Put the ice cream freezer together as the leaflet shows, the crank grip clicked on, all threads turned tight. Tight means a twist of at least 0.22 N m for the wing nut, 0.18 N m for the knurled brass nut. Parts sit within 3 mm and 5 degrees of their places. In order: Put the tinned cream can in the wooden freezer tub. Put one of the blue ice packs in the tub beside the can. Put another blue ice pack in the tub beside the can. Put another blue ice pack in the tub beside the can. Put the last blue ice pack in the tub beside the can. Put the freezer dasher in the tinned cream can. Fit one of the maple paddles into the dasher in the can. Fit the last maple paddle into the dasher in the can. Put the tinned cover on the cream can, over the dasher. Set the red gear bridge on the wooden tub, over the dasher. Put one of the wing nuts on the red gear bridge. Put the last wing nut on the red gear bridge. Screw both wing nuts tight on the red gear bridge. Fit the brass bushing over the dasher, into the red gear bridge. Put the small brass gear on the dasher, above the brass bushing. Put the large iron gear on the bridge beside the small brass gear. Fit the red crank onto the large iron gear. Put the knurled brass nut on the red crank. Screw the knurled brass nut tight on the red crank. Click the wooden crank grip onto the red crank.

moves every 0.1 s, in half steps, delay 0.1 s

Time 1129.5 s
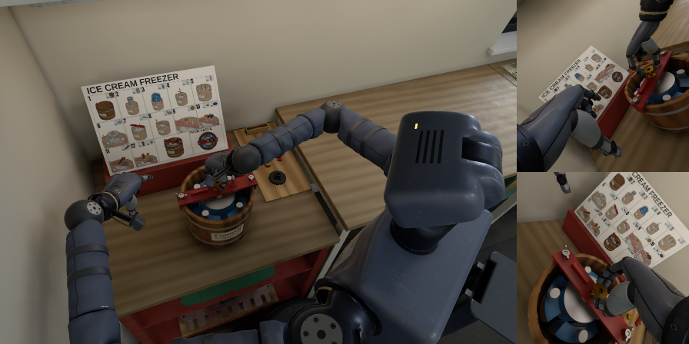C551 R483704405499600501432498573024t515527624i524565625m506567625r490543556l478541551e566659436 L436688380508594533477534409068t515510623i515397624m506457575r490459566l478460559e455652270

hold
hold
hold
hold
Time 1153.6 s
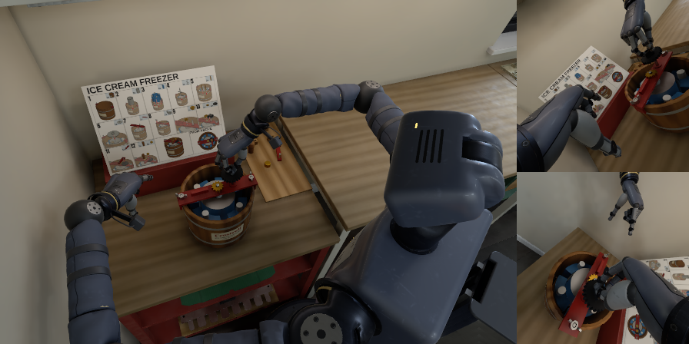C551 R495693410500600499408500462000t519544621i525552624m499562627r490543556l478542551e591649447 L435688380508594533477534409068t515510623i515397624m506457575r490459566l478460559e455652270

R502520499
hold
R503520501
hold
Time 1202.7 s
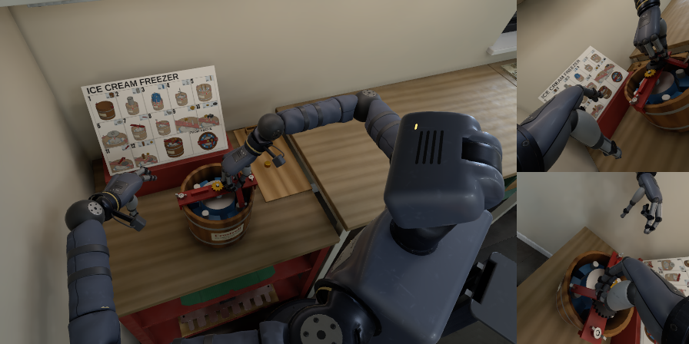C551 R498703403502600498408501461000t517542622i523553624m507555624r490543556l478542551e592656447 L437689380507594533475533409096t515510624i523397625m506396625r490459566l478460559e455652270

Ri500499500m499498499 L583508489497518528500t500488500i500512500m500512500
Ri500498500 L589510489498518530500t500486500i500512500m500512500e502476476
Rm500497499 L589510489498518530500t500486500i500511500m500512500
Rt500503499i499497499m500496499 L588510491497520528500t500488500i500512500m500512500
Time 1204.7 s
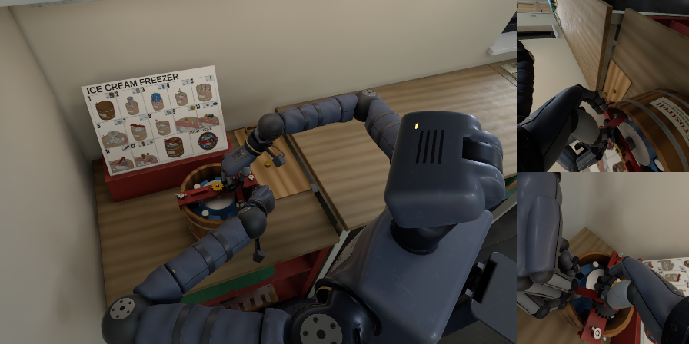C551 R498702402501600498408500461000t516546621i524552625m507553624r490543556l478542551e592656446 L508703389452563561415481451031t515476624i524430625m506430625r490460566l478460559e456657292

hold
L492510509t500499500
L487520519t501495499i500502500m500502500r500500499
L483524525502500499500t500499500i500501500m500501500r500501500
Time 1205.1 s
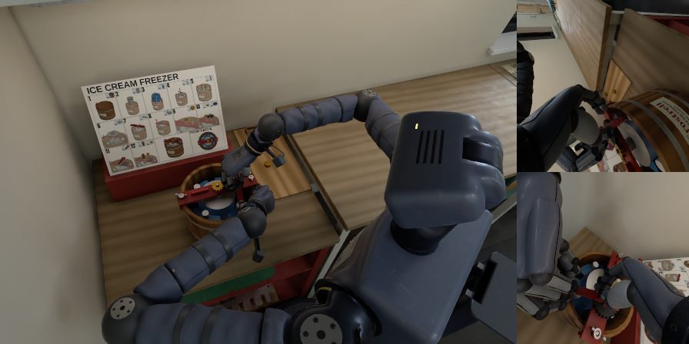C551 R498702402501600498408501461000t516546621i524553625m507553624r490543556l478542551e592656447 L508703389452563561415482451031t515476624i524430625m506430625r490460566l478460559e456657292

L483524525t501495500i500502500m500502500r500500499
L484522522t500502500i500500501m500499500r500500501
L487518519t500502500
L491514516
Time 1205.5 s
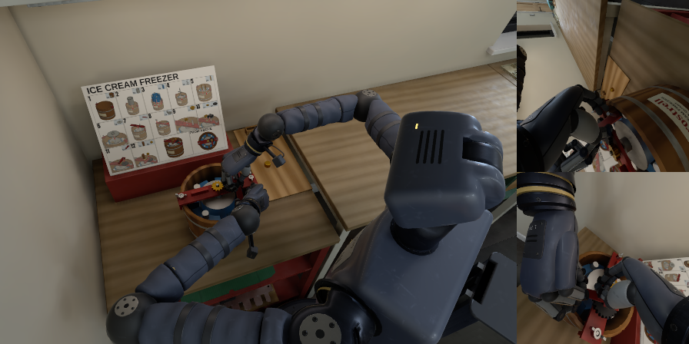C551 R498702402501600498408501461000t516546621i524553625m507553624r490543556l478542551e592656447 L504708394452563561415482451026t515472624i524431625m506432625r490460566l478460559e457660294

L492512513i500500499
L494508508
hold
L500500500
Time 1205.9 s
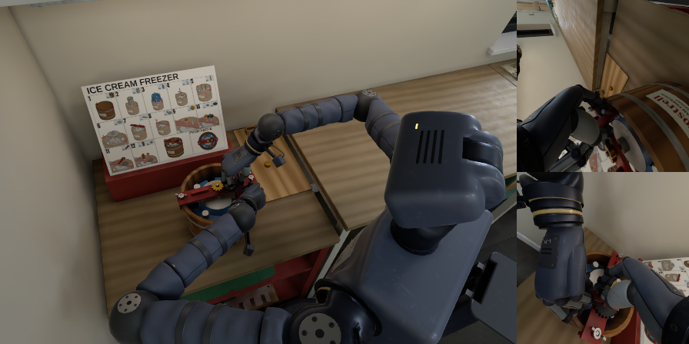C551 R498702402501600498408500461000t516546621i524553625m507553624r490543556l478542551e592656447 L502711397452563561415482451029t515475624i524431625m506430625r490460567l478460560e457661295

Lt500497500i500503500m500503500
Lt500496500i500504500m500504500
Lm500504500
Lt500497500i500504500m500504500
Lt500497500i500504500m500504500
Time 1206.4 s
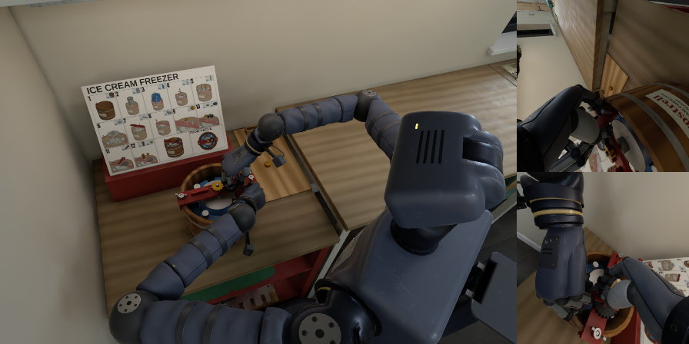C551 R498702402501600498408501461000t516546621i524553625m507553624r490543556l478542551e592656447 L502711397452563561415482451023t515472624i524434625m506434625r490460567l478460560e457661295

Li500504500m500504500
Lt500497500i500499500m500504500
Lt500497500m500499500
Lt500497500
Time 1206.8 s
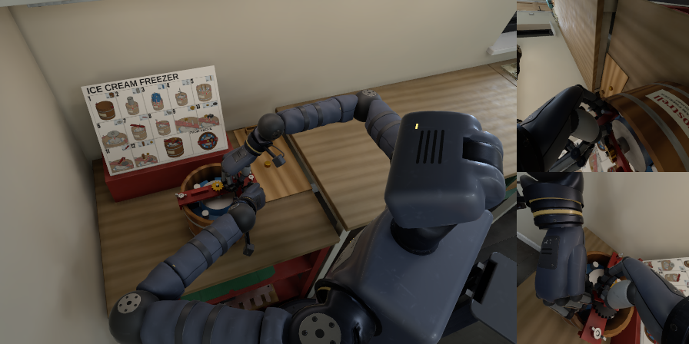C551 R498702402501600498408500461000t516546621i524553625m507553624r490543556l478542551e592656447 L502711397452563561415482451017t515468624i524436625m506437626r490460567l478460560e457661295

Lt500501500m500501499
Lt501491497i499506499m500507498r500500498l500500499
Lt502480493i498511497m500513496r500500497l500500497
Lt503472488i498515495m500516493l501500497
Rt501510496 Li498513495m499515493r500500497
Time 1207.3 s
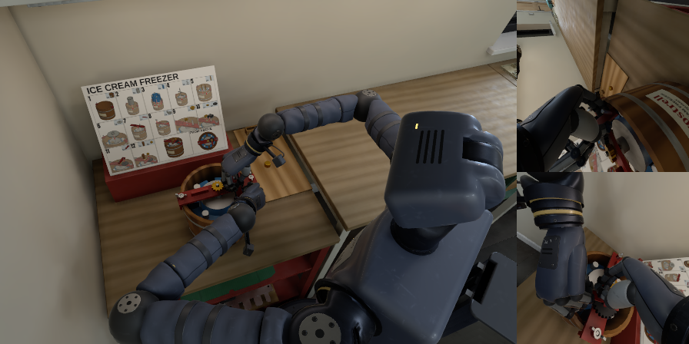C551 R498702402501600498408500461000t516546621i524553625m507553624r490543556l478542551e592656447 L502711397452563561415482451013t515466623i524438625m506438625r490460565l478460558e457661295

Lt503473488i498513495m499515493r500500497l501499498
Ll501499498
Lr500500497l500500498
Rm499492496 Ll500500498
Lr500499497l500500498
hold
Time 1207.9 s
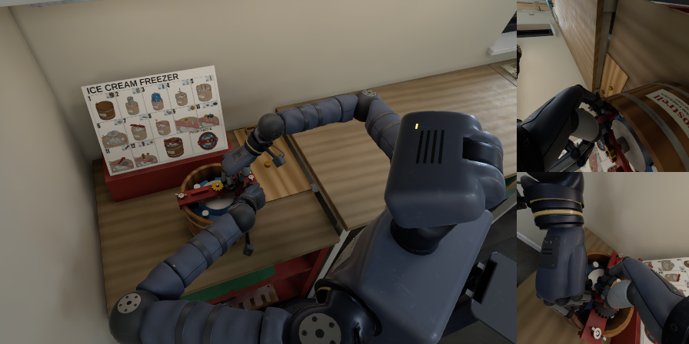C551 R498702402501600498408500461000t516546621i524553625m507553624r490543556l478542551e592656447 L502711397452563562415482451012t515465623i523438625m507438625r490460560l479460554e457661295

Lm498516493r500499498l500499498
hold
Lr500499498
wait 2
R498490501t501509496i498493497m499493497 Lr499499499l500499499
R496478499t500501500i499498499m499498499r500498504l500499501
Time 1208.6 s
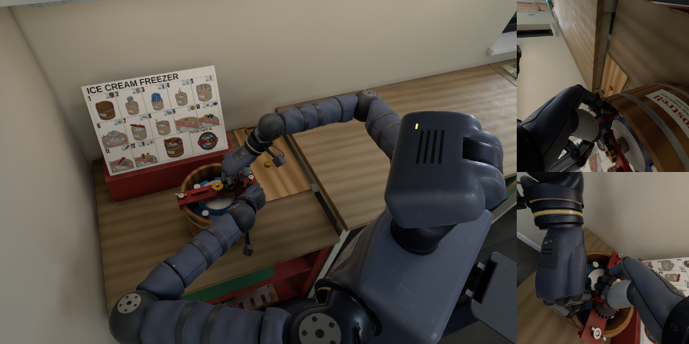C551 R498702402502600498408501461000t516546621i524553625m506553624r490543556l478542551e592656446 L502711397452563561414482451012t515465623i523438625m505438625r490458556l478459551e457661295

R492464503t499492502i500503500m500504500r500496506l501499504e492476503
R492456513500502500500t499489503i500506501m500508501r500498505l501498505
R492460532501506502500t499482502i500513501m501515501r500500503
R493468555500512506500t500482501i500516501m500516501r500500502
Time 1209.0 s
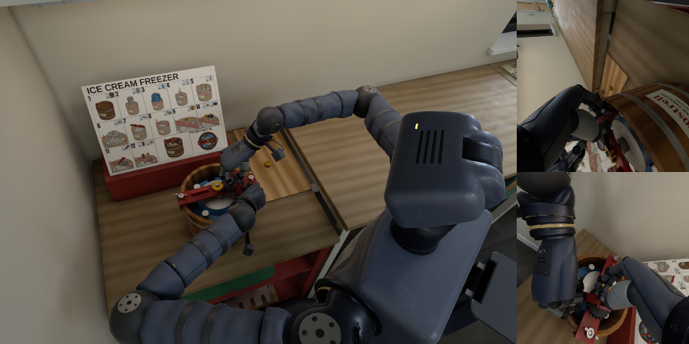C551 R497695404502600498407501462005t515538624i524557625m506558625r490540562l478540555e591651447 L502711397452563561415482451012t515465623i523438625m505439625r490458556l478458551e457661295

R495480578502518512500r500500502l500500502
R496492594503522514500r500500502 L501500502
R498508594503526514500r500500502l500500502
R499522585503528516500r500500502
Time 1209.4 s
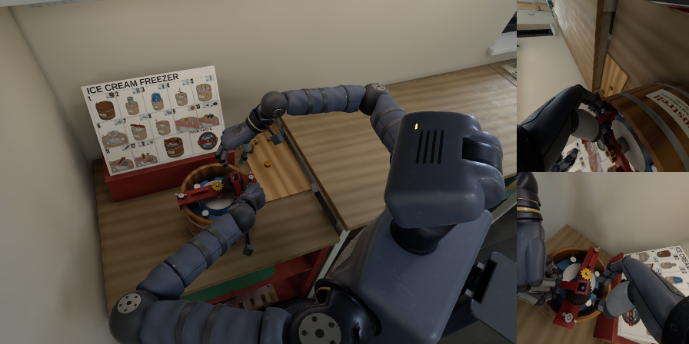C551 R495691419494600499404494473033t515523624i524571626m506571625r490540564l478540557e597651448 L502711397452563561415482451012t516465623i523438625m505439625r490458556l478458551e457661295

R504540568505530515500
R508554554505530515500l501500501
R507554540504526513500 L499496498497500497500
R505544528503520509500l500499501e520518497 L499490496491502492500
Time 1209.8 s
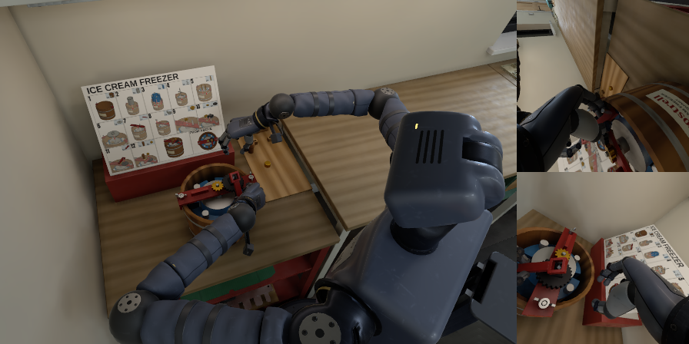C551 R496699435484599504401484494035t515522624i524571626m506572625r490540566l478540559e606656448 L502711397452563561415482451012t516465623i523438625m505439625r490458556l478458551e457661295

R503524516502512506500 L499486496485502488500
R501508504 L498482494482504483500t502473488r500499500
L496478495477504480500
Rl501500500 L494478496474504479500
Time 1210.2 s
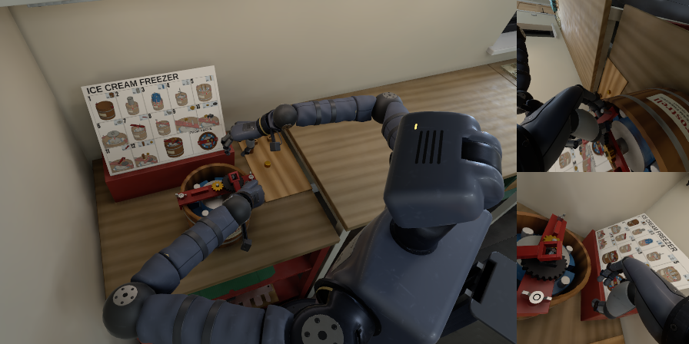C551 R496705439480598508402479504035t515522624i524571626m506572625r490540566l478539560e609658448 L502709396460574554412486455012t516465623i523438625m505439625r490457556l478458551e455648297

L495476497473504477500
L493478498475504477500
Re500498500 L494480500476504479500e503480514
Re500498500 L494482500476504479500e503494516
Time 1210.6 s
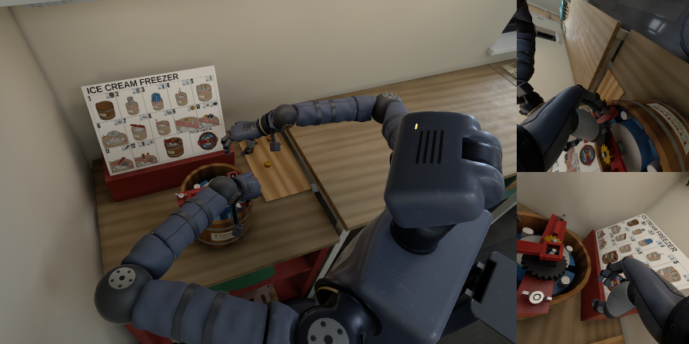C551 R496705439480598508402479504035t515522624i524571626m506572625r490540566l479539560e609658448 L501705395475588540409492460012t515465623i523438625m505438626r490457556l478458551e456640300

L496482501477502480500
L496484501478502480500
L496486501482504483500
L498488501485504486500
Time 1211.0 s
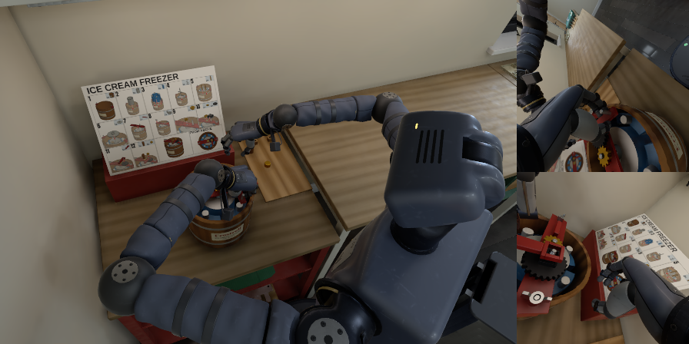C551 R496705439480598508402479504035t515522624i524571626m506572625r490540566l479539560e609658448 L501702394488596526407498463012t515465623i523438625m505438626r490457556l478458551e457641303

L498490501488502489500t502474489i498513496m500516491
L498494501491500492500
hold
L500498500
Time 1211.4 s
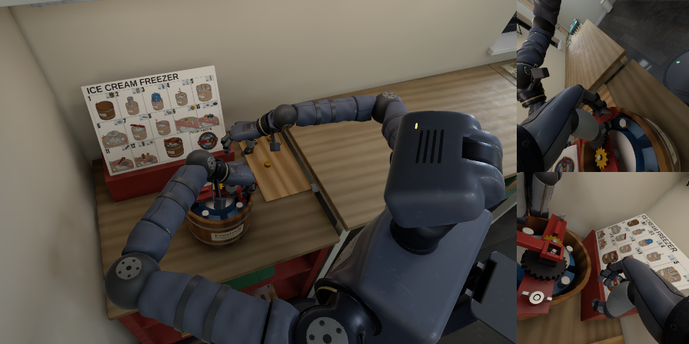C551 R496705439480598508402479504035t515522624i524571626m506572625r490540566l479539560e609658448 L501700394497599517407503465012t515466623i523438625m506439625r490457556l478458551e457643306

L500498500
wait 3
L502502499
L502504499
L500504500
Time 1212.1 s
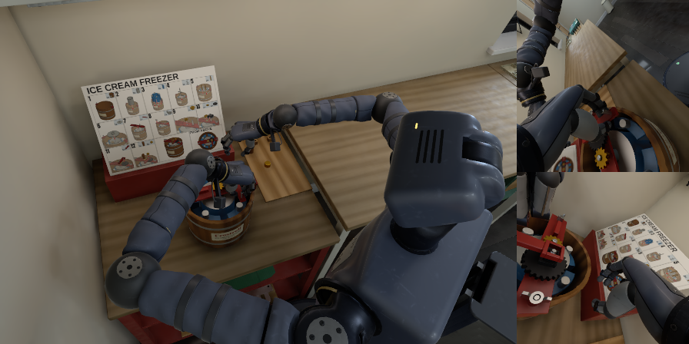C551 R496705439480598508402479504035t515522624i524571626m506572625r490540566l479539560e609658448 L501700394497599517407503464012t515466624i523438625m506439625r490457556l478458551e457643306

L500504500
L500504500
hold
hold
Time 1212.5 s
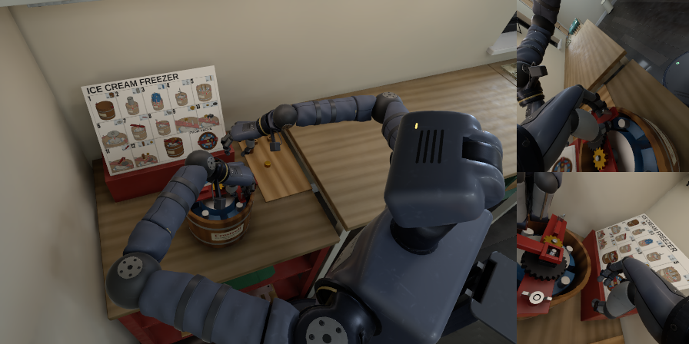C551 R496705439480598508402479504035t515522624i524571626m506572625r490540566l479539560e609658448 L501701395497599517407503464012t515466624i523438625m506439625r490457556l478458551e458644306

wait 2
L502502499
L502506499
L499508498
L500506500
L500502500
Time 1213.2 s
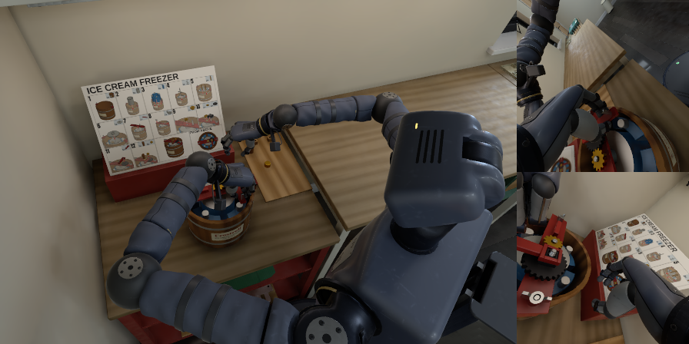C551 R496705439480598508402479504035t515522624i524571626m506572625r490540566l479539560e609658448 L501702395497599517407503465012t515466624i523438625m506439625r490457556l478458551e458644306

L500500500
hold
hold
hold
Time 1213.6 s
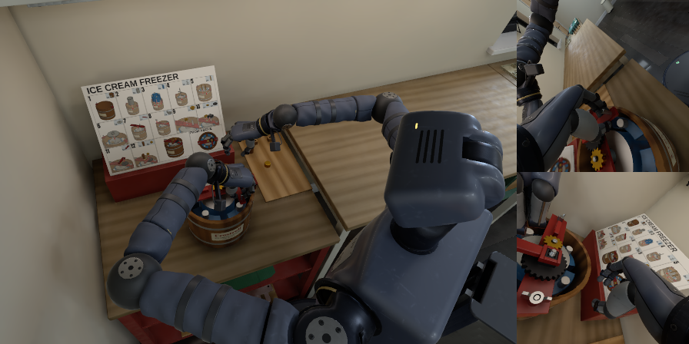C551 R496705439480598508402479504035t515522624i524571626m506572625r490540566l479539560e609658448 L501703395497599517407503464012t515466624i523438625m506439625r490457556l478458551e458645306

hold
hold
R514516516499500496500 Lt501486495i500506498m500508496
R530532534498498494500 Lt499500500i500501500m500501500
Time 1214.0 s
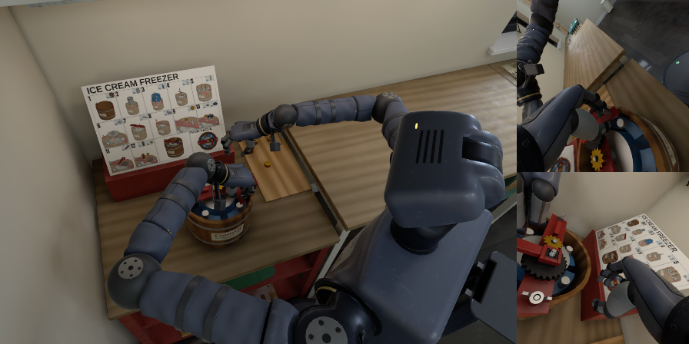C551 R497706440481598507402480504035t515522624i524571626m506572625r490540566l479539560e609658448 L501703395497599517407503464012t515466624i523438625m506439625r490457556l478458551e458645306

R546548550497498492500 Lt500501500i500498500m500499500
R557558557497498491500 Lt500502500i499497500m500497500
R561564562496496489500 Lt500503500i500496500m500496500
R560562564496496489500 L500496500t500508500i500493500m500493500r500501502l500501501
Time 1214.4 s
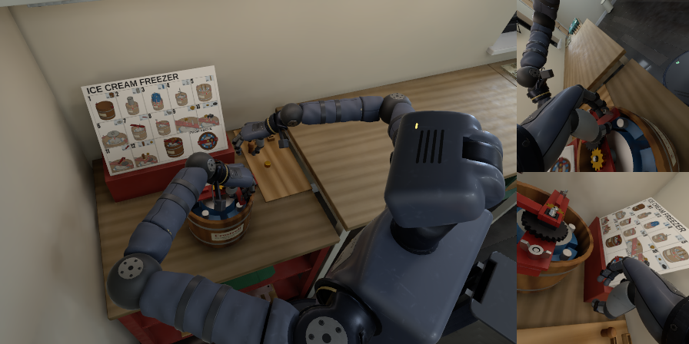C551 R509718452487599505401487502035t515522624i524571626m506572625r490540566l479539560e617658447 L501703395497599517407503464018t514469624i523435625m506435625r490457556l478458551e458645306

R557562563496496489500 L499478498i501495500r501503504l501503503
R559562562496498487500 L497456499r500501505l501502506e497472499
R559562562496498489500 L491440497499496498500r500501503l501501504e497464491
R556562559496496489500 L479440494499490496500r500499504l500500502e496468480
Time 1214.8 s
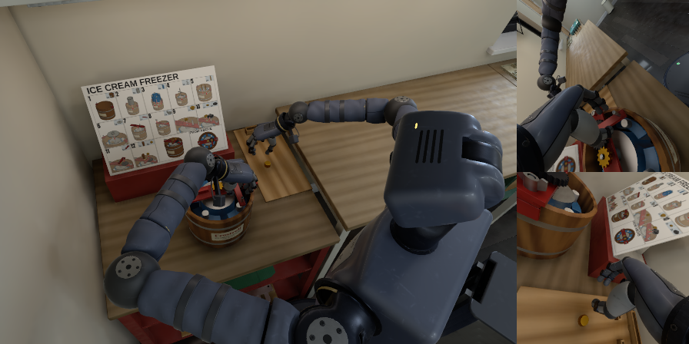C551 R520730463495600501400495500035t515522624i524571626m506572625r490540566l479539560e620660446 L500696395497599517407503464030t514476624i524430625m506430625r490459560l478460555e457642306

R542556543e497516497 L459458491498484494500r500499503l500500502
R523544524501498496500e492510496 L442478486499480492500r500499503
R508524510501500497500 L434490484501474489500r500500502
L433500483502470489500l500500502
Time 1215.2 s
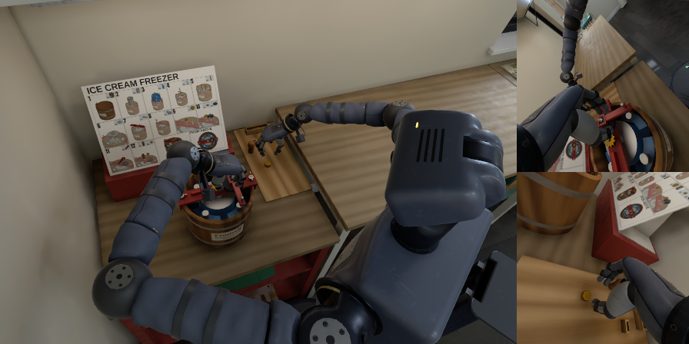C551 R528741471500600500400500499035t515522624i524571626m506572625r490540566l479539560e620663445 L491688392499599516412507453031t514476624i524430625m506430625r490458564l478460557e456637300

L427498484502468489500r500501501
L422500482502468487500
L418500481502468487500r500501501
L418502481502466489500l501501501
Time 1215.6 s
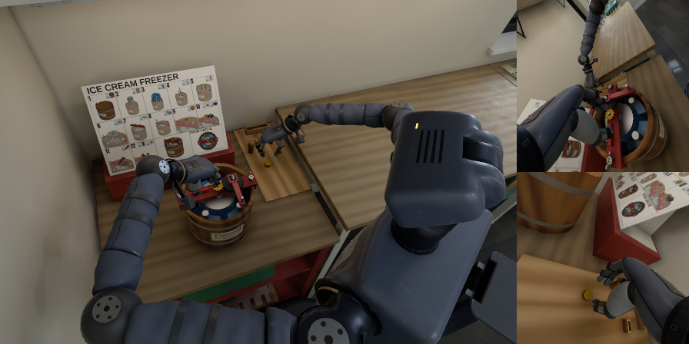C551 R528741471500600500400500499035t515522624i524571626m506572625r490540566l479539560e620664445 L473688388506598518429517431031t514476624i524430625m506430625r490459565l478460559e454641287

R500500500 L418500481505466490500
L422500480507468489500
L422500480509468489500e500508462
L420502481508468491500
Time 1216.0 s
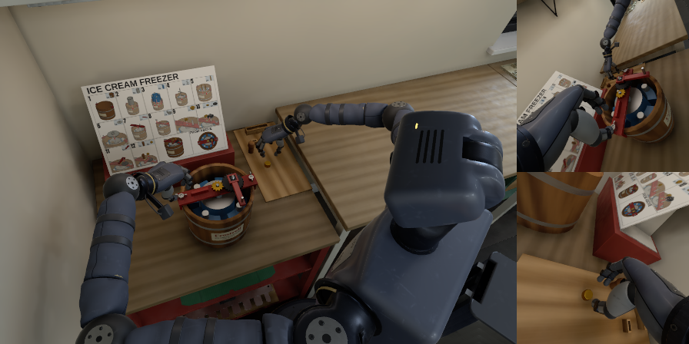C551 R528741471500600500400500499035t515522624i524571626m506572625r490540566l479539560e620664445 L456688385509597525450526417031t514476624i524430625m506430625r490460566l479461560e454644278

L418500481508466491500
L422500480508468491500
L434500484506474492500
L449500488504480494500
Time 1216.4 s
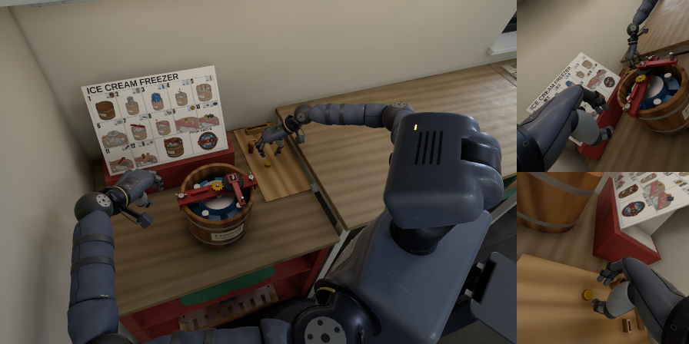C551 R528741471500600500400500499035t515522624i524571626m506572625r490540566l479539560e620665445 L439688381509595531472533410031t514476624i524430625m506430625r490460566l479461560e454646272

L475500494503488497500
L493500498
hold
hold
R498522501
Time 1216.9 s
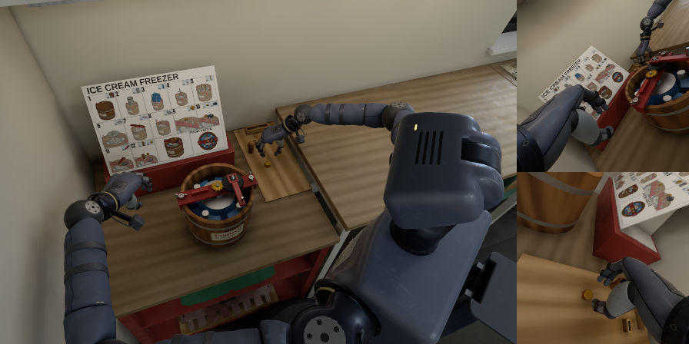C551 R528741471500600500400500499035t515522624i524571626m506572625r490540566l479539560e620665445 L435688380509594533478534409031t514476624i524430625m506430625r490460566l479461560e454647271

R498544501
R498552501
R499548503
R500544500
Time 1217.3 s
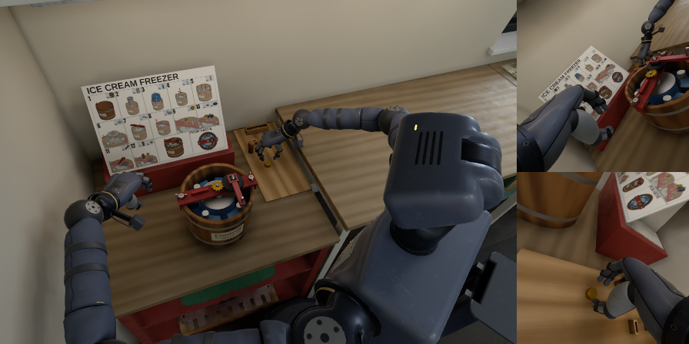C551 R528750472500600500400500499035t515522624i524571626m506572625r490540566l479539560e617670444 L435688380509594533477534409031t514476624i524430625m506430625r490460566l479461560e454647271

R500536500
R500522500
hold
hold
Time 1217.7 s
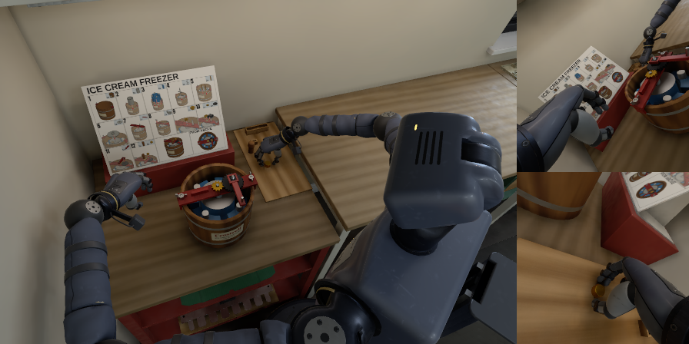C551 R528757472500600500400500499035t515522624i524571626m506572625r490540566l479539560e615673443 L435688380509594533477534409031t514476624i524430625m506430625r490460566l479461560e454647271

Rt500504500i500494500m500496500
Rt500512500i500486500m500488500
Rm500488500
Rt500511500i499495499m500490500
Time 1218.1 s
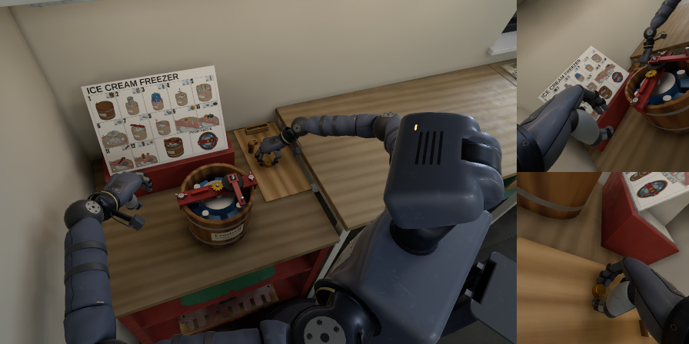C551 R528756472500600500400500499026t515526624i524566626m506567625r490540566l479539560e615673443 L436688380509594533477534409031t514476624i524430625m506430625r490460566l479461560e454647271

Rt501506498i498497498m500500498l500500499
Rt502513495i498494497m500498497r500500497l500500497
Rt502519492i498490496m500494495
Rt502518494r500500497l501500497
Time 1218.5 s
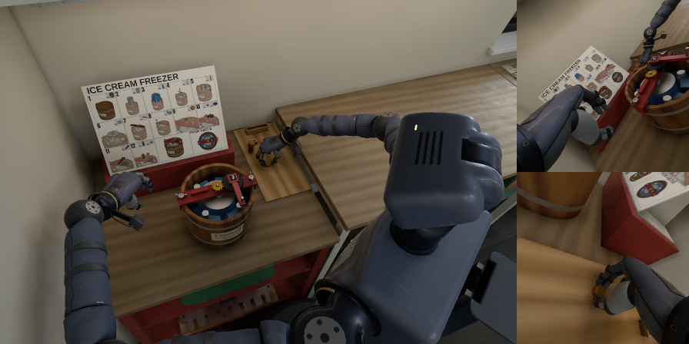C551 R528756472500600500400500499020t515528625i524563626m506564625r490540565l479539559e615673443 L436688380509594533477534409031t514476624i524430625m506430625r490460566l479461560e454647271

R500500500t502519494i498488496m500491497r500500497l501501497
hold
Rt503520494i498488497r500500497l500500498
Rr500500497l500500498
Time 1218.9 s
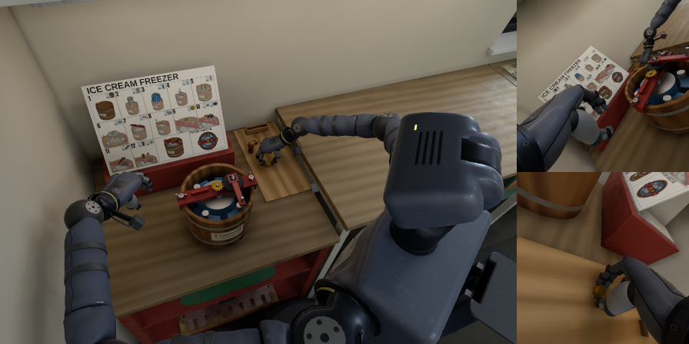C551 R528756472500600500400500499019t515529624i524562625m506563625r490540561l479540555e615673443 L435688380509594533477534409031t514476624i524430625m506430625r490460566l479461560e454647271

Rl500500498
Ri498488496r500501498l500501498
Rt503521493r500501498
hold
hold
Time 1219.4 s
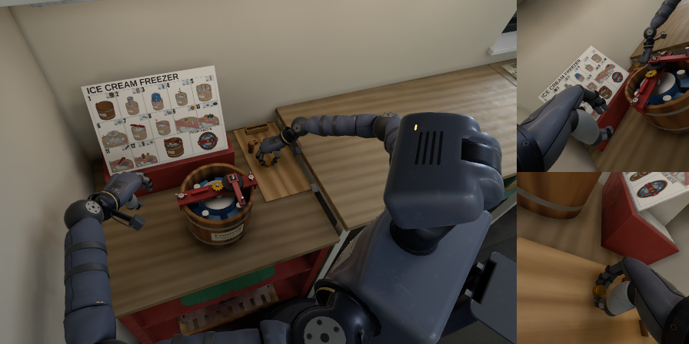C551 R528756472500600500400500499019t515529624i524562626m507563625r490541557l479540552e615673443 L435688380509594533477534409031t514476624i524430625m506430625r490460566l479461560e454647271

R500480500r499501499l500501499e504482505
R497458497500498500500
R483440482500496500500
R469436464500492500500r500502499
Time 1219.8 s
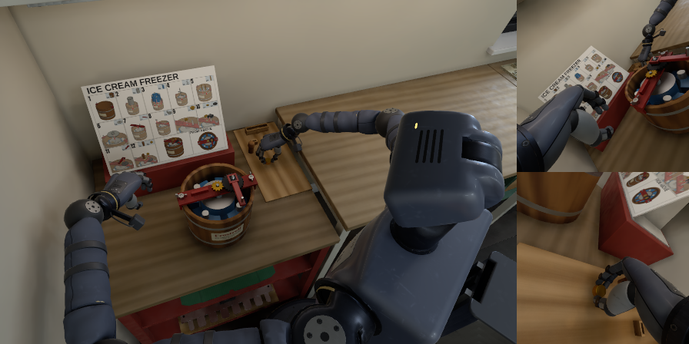C551 R527751471500600500400500498019t515529624i524562626m507563625r490541556l478541551e616670444 L436688380509594533477534409031t514476624i524430625m506430625r490460566l479461560e454646271

R455428454500490500500
R447422448500490500500
R444420445500488500500
R445422443500488500500e472468510
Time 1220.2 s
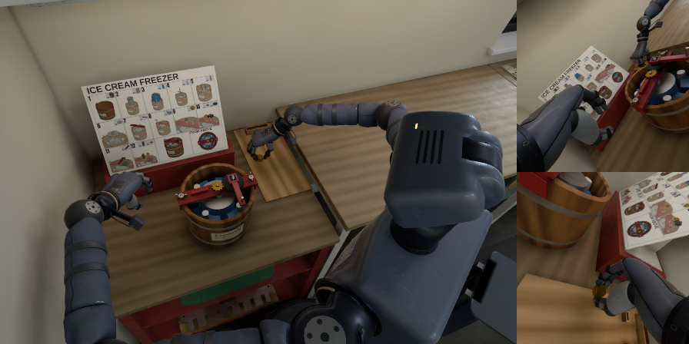C551 R517735461500600500400500491019t515529624i524562626m507563625r490543556l478542551e615664446 L435688380509594533477534409031t514476624i524430625m506430625r490460566l479461560e454646271

R445422445500488500500
R445422445500488500500
R448422439497490499500
R453422436497490499500
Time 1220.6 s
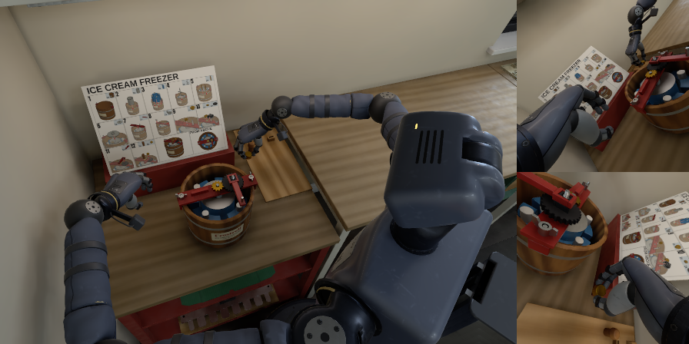C551 R504716447500600500402500481019t515529624i524562626m507563625r490543556l478542551e605657448 L435688380509594533477534409031t514476624i524430625m506430625r490460566l479461560e454646271

R460424431500488500500
R468428424501488502500
R478434417500488500500e473472501
R485438412500488500500e475470500
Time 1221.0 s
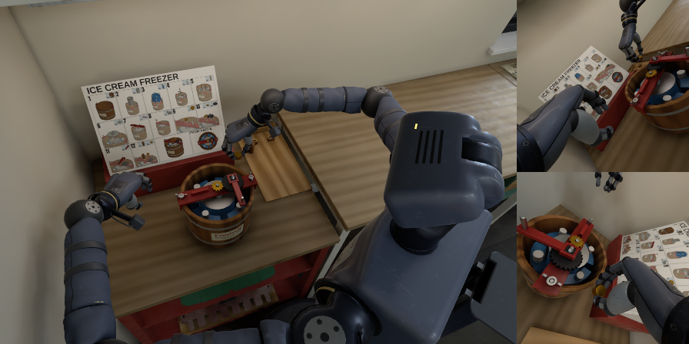C551 R497703434500600500403500474019t515529624i524562626m507563625r490543556l478542551e600653448 L435688380509594533477534409031t514476624i524430625m506430625r490460566l479461560e454646271

R490440406498488501500e472470499
R493446410498488501500
R497466429499492498500
R497486454500494500500
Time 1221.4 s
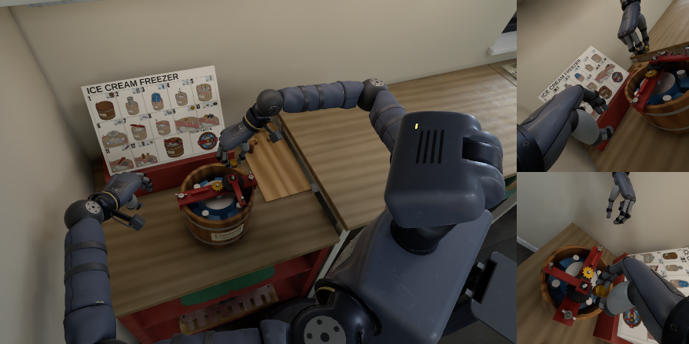C551 R495691415500600500406500466019t515529624i524562626m507563625r490543556l478542551e594647448 L435688380509594533477534409031t514476624i524430625m506430625r490460566l479461560e454646271

R499500479
hold
hold
hold
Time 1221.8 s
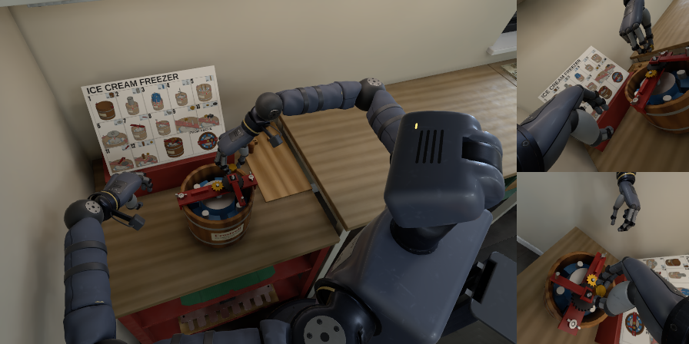C551 R495690411500600500407500464019t515529624i524562626m507563625r490543556l478542551e591646448 L436688380509594533477534409031t514476624i524430625m506430625r490460566l479461560e454646271

R502514499
R503526497
R503530497
R502524499
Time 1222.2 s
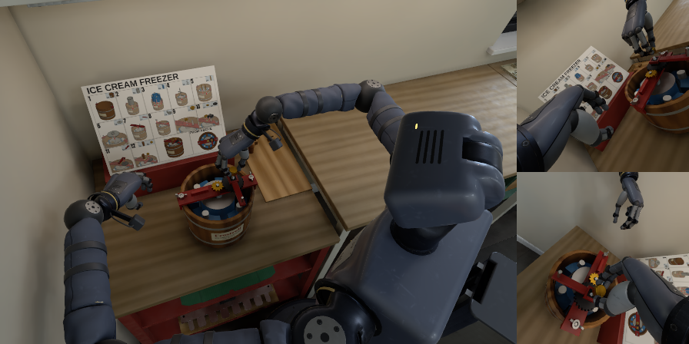C551 R495694410500600500407500464019t515529624i524562626m507563625r490543556l478542551e592648448 L435688380509594533477534409031t514476624i524430625m506430625r490460566l479461560e454646271

R502520499
R500516500
R500514500
R500512500
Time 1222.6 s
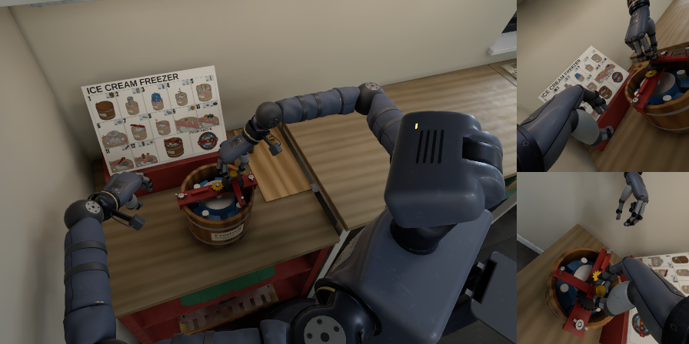C551 R495698410500600500407500464019t515529624i524562626m507563625r490543556l478542551e592650447 L435688380509594533477534409031t514476624i524430625m506430625r490460566l479461560e454646271

R500508500
hold
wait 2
Lt505499501i500495501m500499500
Lt529485498i502476500m501488503r500501507l500500501
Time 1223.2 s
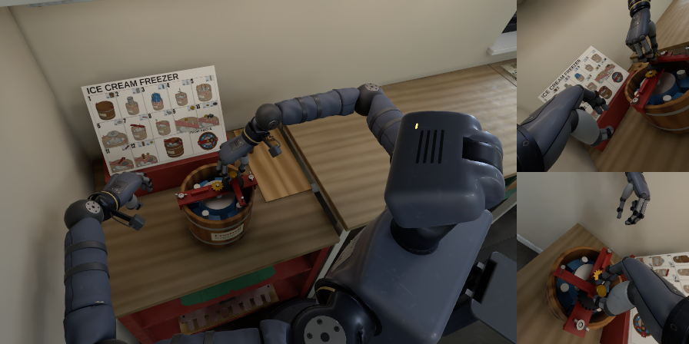C551 R495699410500600500407500464018t515530624i524562626m507564625r490543556l478542551e592651447 L436688380509594533477534409031t514476624i524430625m506430625r490460566l479461560e454646271

Lt548465486i503452491m500457501r498493532l499500514
Lt547447469i502443479m499436490r494453553l492478540
Lt520440457i501455477m498439478r491408533l483435537
Lt495451462i500474480m498464480r493408501l480422512
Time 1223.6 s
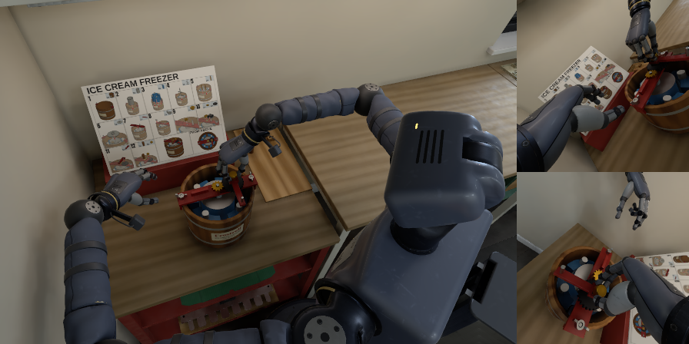C551 R495699410500600500407500464018t515530624i524562626m507564625r490543556l478542551e592651447 L436688380509594533477534409044t569436605i527376613m506376624r485437614l477453590e454646271

Lt486471477i500489489m499486489r499445482l485441487
Lt492490492i499499499m500498498
Lt497505505i493522518m499517511r502506504l498495495
Lt495520512i490556529m499570514r503545517l502516510
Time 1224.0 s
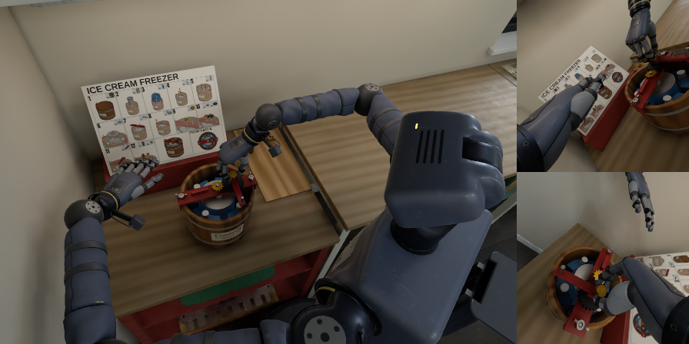C551 R495699410500600500407500464018t515530624i524562626m507564625r490543556l478542551e592651447 L436688380509594533477534409026t559398575i526359599m504353608r482362604l458382590e454646271

Lt484534513i493581522m501597481r506586497l512558511
Lt472543503i498570507m502576458r506585460l519576481
Lt470539494i500541497m503534454r504550451l515558461
Lt481525493i499511498m501507477l510522462
